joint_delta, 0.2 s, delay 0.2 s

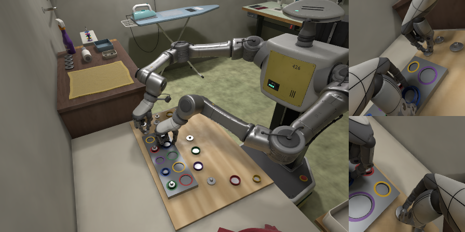R joints 71 59 -62 78 -112 59 -147, 756 -258 37, 0 0 -100, 100 9 0, 1, tips 16 38 135, 17 63 136, 7 47 80, -11 44 71. L joints 75 20 -62 85 48 -73 48, 720 -112 45, 0 0 -100, -86 50 0, 23, tips 14 -24 134, 16 -79 135, 7 -49 68, -11 -47 60. Torso joints 544. Base. Camera 1003 483 713, -38 -68 -62, -84 53 -7

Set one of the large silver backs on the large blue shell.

R501500500500501502500499t501512496i502488496m500500496r500500497 L502500502499503498499505t499503500i500497500m500501504r500501503 B500500500
